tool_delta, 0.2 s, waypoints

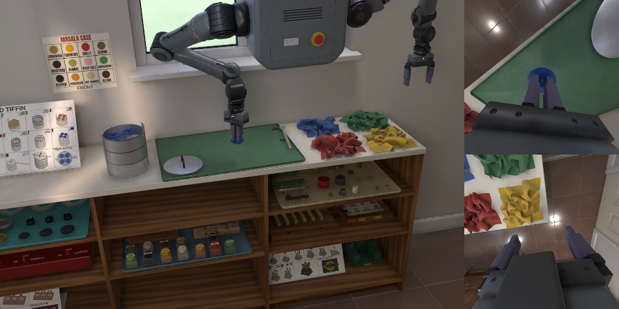R 776 697 2006, 0 100 0, 98 0 22, 94. L -15 860 1848, 0 100 0, -83 0 56, 14. Base. Camera 1822, -2 45 89, 100 4 0

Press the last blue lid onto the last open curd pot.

R500500500500500500500 L532540487500500500486 B500500500
